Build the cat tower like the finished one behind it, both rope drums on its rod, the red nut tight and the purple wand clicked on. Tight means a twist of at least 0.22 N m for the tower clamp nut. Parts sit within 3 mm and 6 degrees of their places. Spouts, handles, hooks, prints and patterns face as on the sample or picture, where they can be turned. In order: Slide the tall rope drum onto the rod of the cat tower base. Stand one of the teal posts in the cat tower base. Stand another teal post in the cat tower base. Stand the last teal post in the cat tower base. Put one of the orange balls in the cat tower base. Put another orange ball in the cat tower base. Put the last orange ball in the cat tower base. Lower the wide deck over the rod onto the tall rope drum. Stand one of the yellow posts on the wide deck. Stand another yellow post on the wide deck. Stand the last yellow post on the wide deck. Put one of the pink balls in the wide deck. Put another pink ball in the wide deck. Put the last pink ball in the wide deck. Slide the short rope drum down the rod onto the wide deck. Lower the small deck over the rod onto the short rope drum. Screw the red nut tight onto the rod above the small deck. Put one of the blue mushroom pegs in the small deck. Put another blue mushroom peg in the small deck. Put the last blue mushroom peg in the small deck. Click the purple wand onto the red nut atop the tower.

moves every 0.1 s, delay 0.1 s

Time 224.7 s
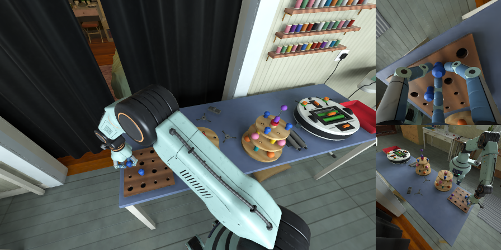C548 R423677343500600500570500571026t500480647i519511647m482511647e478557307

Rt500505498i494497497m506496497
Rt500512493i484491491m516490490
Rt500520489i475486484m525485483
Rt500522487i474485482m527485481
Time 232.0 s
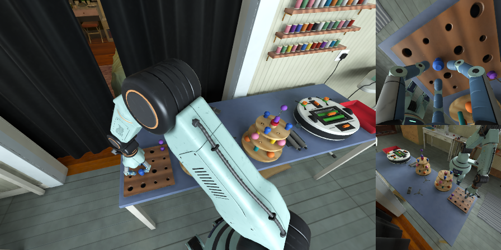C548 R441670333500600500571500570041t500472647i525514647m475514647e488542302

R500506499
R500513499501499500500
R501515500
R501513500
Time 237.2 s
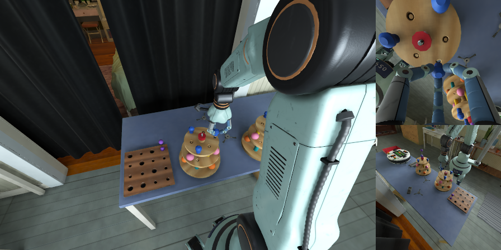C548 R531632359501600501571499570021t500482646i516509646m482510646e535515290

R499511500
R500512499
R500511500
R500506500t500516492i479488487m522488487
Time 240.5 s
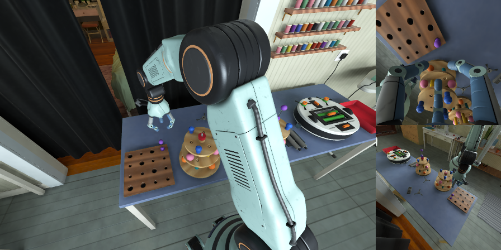C548 R467634368502600500571499570043t500470647i526515646m474515647e512529304

R490550502
R497545501
R500534500
R501521499
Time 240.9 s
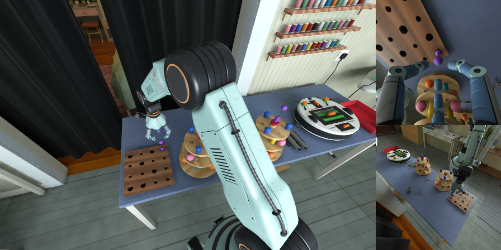C548 R463654369501600500571499570043t500470647i526515646m474515647e504538312

R501509499500500501500
R500502500
hold
hold
R501507500
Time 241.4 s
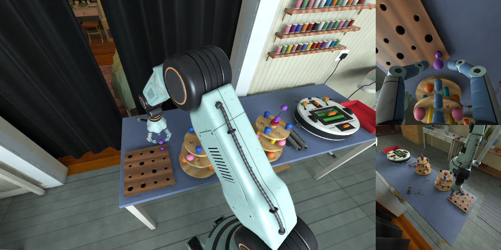C548 R463658369500600500571500570043t500470647i526515646m474515647e503541314

R501515500500499500500
R500521501
R500524501
R500526500
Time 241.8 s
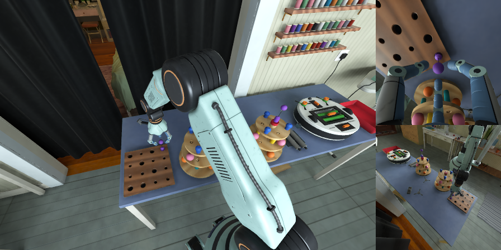C548 R463663369500600500570500571043t500470647i526515646m474515647e501544316

R500526500
R500525500
R500522500
R500518500
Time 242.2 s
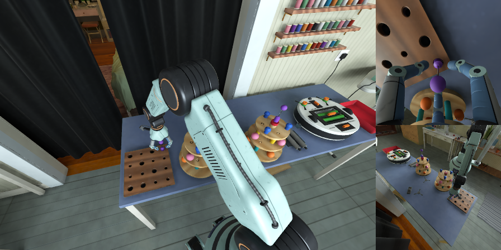C548 R463675369500600500570500571043t500470647i526515646m474515647e499550320

R500513499
R500507499
hold
R500500500
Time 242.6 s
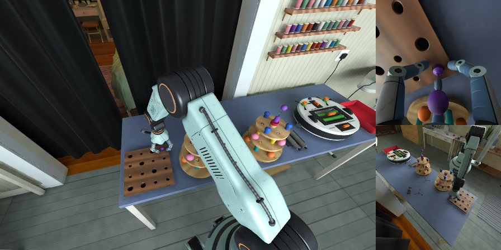C548 R463681369500600500570500571043t500470647i526515646m474515647e497554322

Rt500506500i496498500m505497500
hold
Rt500506500i496498500
Rt500506500i496497500m505497500
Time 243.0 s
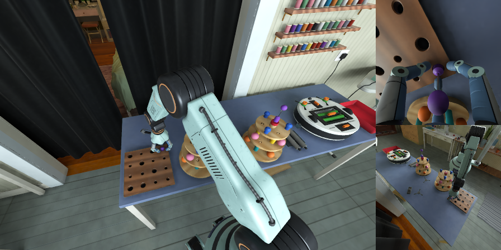C548 R463681369500600500570500571035t500475647i523514646m478513647e497554322

Rt500506500i496497500m505497500
Rt500506500m505497500
Rt500506500i496498500m505497500
Rt500506500i496498500m505497500
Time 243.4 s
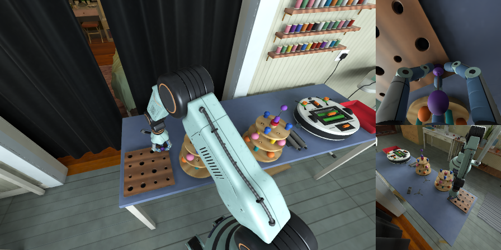C548 R463681369500600500570500571023t500482647i519511646m483510647e497554322

Rt500506499i496498500m505497499
Rt500500499i496498500m501500499
Rt500505498i497498499m505497498
Rt500511495i489494494m513492493
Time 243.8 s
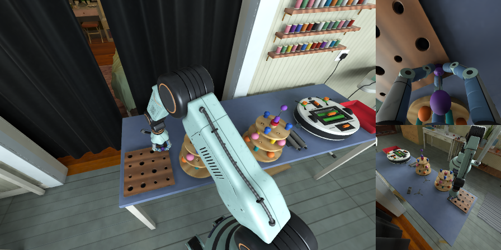C548 R463681369500600500570500571019t500484647i516509647m484509647e497553322

Rt500517492i483490490m520489489
Rt500513494i486492492m516490491
R500497500
R500491501
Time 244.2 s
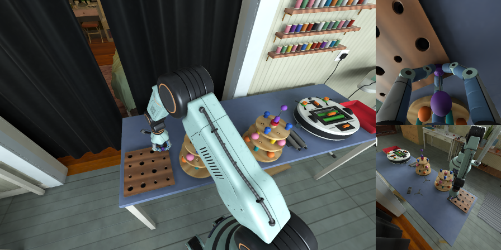C548 R463681369500600500570500571016t500486647i515509646m486509647e497554322

R500485501
R500480500
R500471500
R501460500
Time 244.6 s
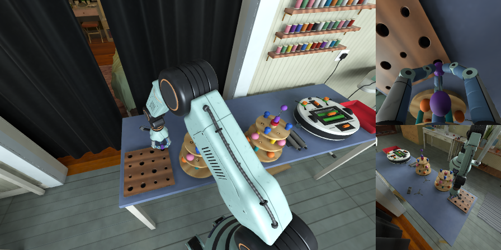C548 R463673369500600500570500571016t500486647i515509646m486508647e499550320

R503453499
R507451498t500513494i486492492m516490491
R513452497t500515493i484491491m518488489
R520454495t500516491i482490489m520487487
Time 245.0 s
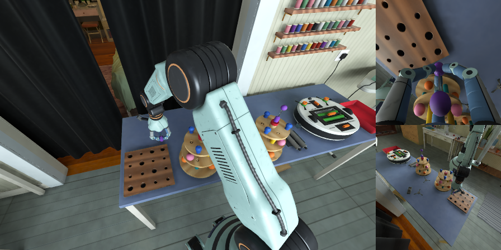C548 R465652369499600501570500571016t500486647i515509646m486508647e504539313

R527459493t500517491i481489488m521487486
R534464491
R539471490500501500500
R543477489
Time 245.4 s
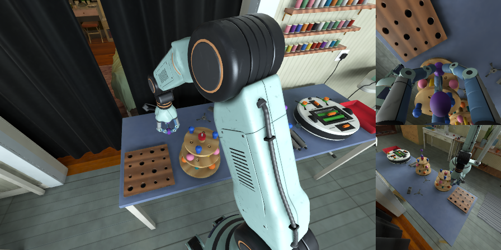C548 R478635365499600501570500571016t500486647i515509646m486508647e515527303

R546482488
R547484488
R547485488
R546486488
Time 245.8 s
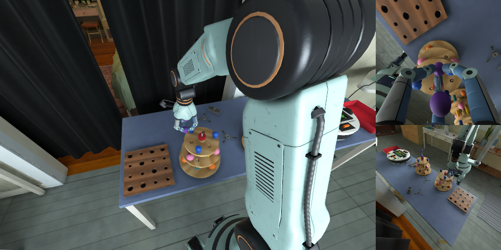C548 R498627360499600501571500571016t500486647i515509646m486508647e526518293

R540489490
R531492493
R519495496
R507497498t500514493i484491490m518488489
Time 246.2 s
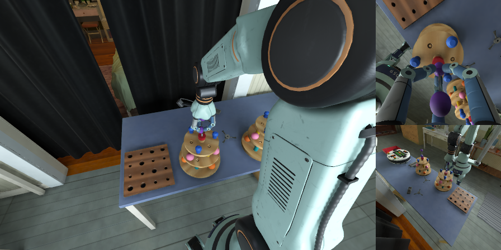C548 R514622356499600501571500570016t500486647i515509646m486508647e532514284

Rt500512495i487492493m515490492
hold
Rm515490491
R500503500500500499500t500512494
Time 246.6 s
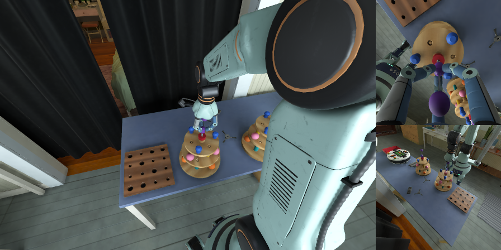C548 R515622355499600501571500570016t500486647i515509646m485508647e533513283

R500507500500500498500
R499509500
R499509499
R500508499
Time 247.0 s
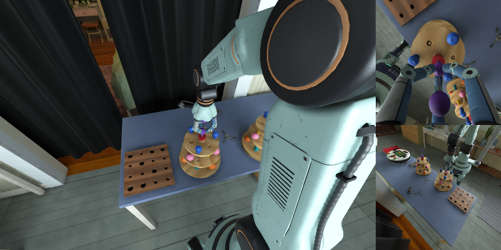C548 R515625355501600501571499570016t500486647i515509646m485508647e532514285

R500508500
R500506500
R500503500
Rt500514493i484492491m517488490
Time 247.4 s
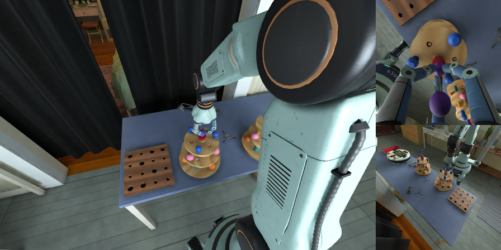C548 R515628355501600501571499570016t500486647i515509646m486508647e532514286

Rt500515492i483490490m519487488
Rt500517491i481489488m521486487
R500505500t500525484i471484478m531481476
R500509500t500533476i462478465m540476462
R500513501t500533476m540476461
R500516501t500533476m541477462
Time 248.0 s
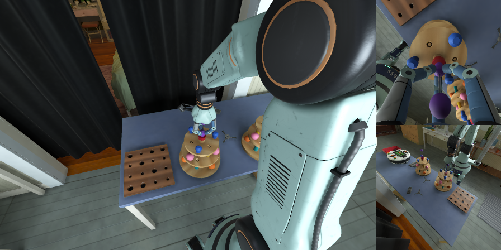C548 R515628355501600501571498570014t500487646i514509645m486508646e532515287

R501514501
R501509501
R501504501
R501499501
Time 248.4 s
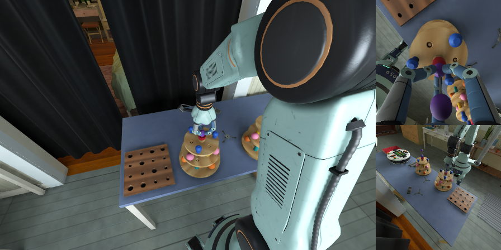C548 R515628355501600501571498570014t500488645i514509645m486508646e532515287

R501497501
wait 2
Rt500526483i469482476m533481474
Rt500510495i488493494m513493493
Rt500499500i501500500m499500500
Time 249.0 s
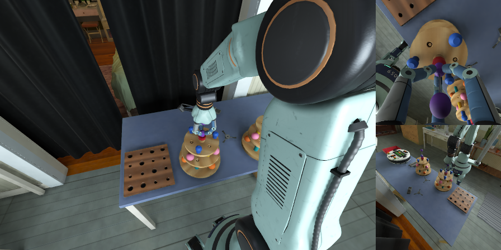C548 R515628355501600501571499570014t500487646i514509645m486508646e532514286

Rt500497500i502502500m498502500
Rt500496500i504503500m496502500
Rt500487499i511507500m491506499
Rt500485500m491506500
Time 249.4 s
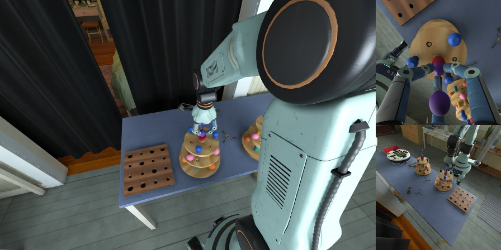C548 R515628355501600501571499570023t500482646i517511646m482509647e532514286

R500500500t500491500i505503501m494504500
hold
hold
R500498500t500494500i506503500m494504500
R500490500t500491500i508504500m492505500
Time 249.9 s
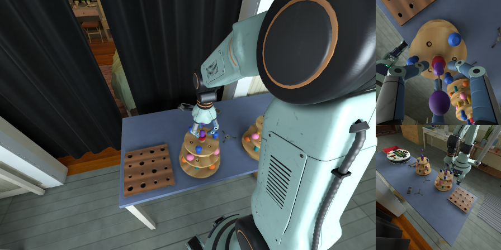C548 R515627355501600501571499570041t500471646i525515647m475514646e532514286

R500479500
R500466500
R500456499
R500452498
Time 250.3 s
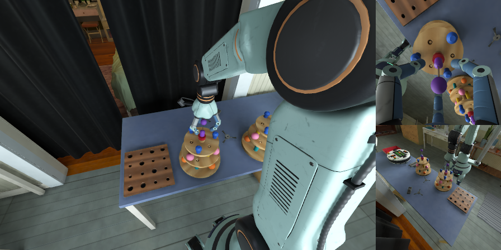C548 R515618355501600501571499570058t500462646i532519647m468519647e533513281

R501454495
R505465481499500499500
R509478467
R509488468
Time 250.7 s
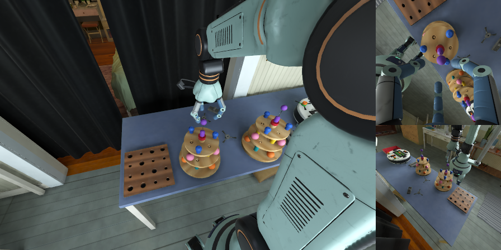C548 R516599351501600501571498571059t500462646i532519647m467519647e536510270

R507493476
R503498489
R500500497
hold
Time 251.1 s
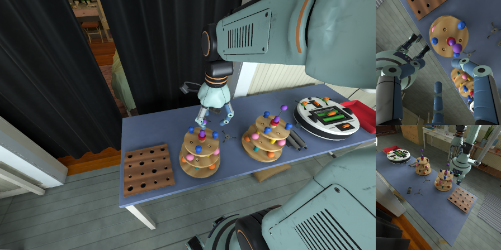C548 R519596340502600501571498571059t500462646i532519647m467519647e539509260

R500500500
hold
hold
hold
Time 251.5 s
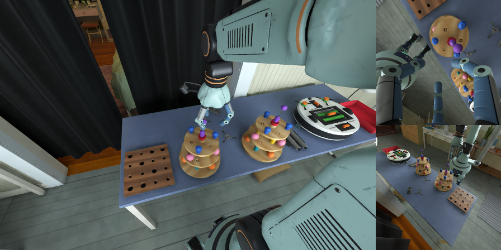C548 R518596340502600500571499571059t500462646i532519647m467519647e539509259

hold
hold
hold
hold
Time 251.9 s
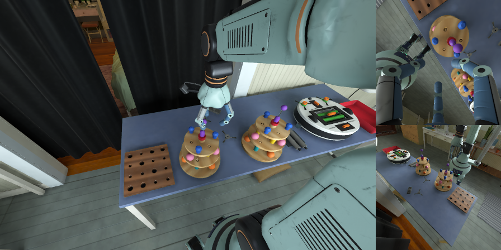C548 R519596340502600500571499571059t500462646i532519647m467519647e539509259

done
